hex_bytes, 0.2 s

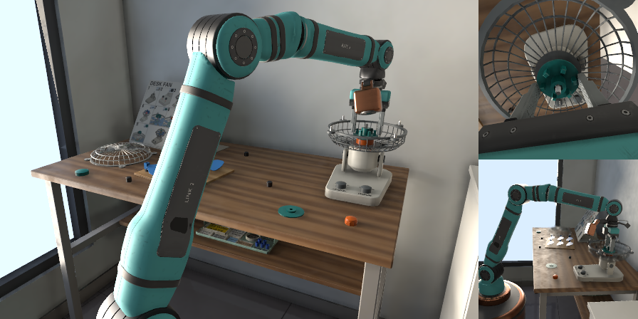R 395 265 1089, 0 100 0, 89 0 -45, 66. Base. Camera 441, 0 32 95, 100 0 0

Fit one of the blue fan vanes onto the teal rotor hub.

8067FF7BC80080080056B800800800
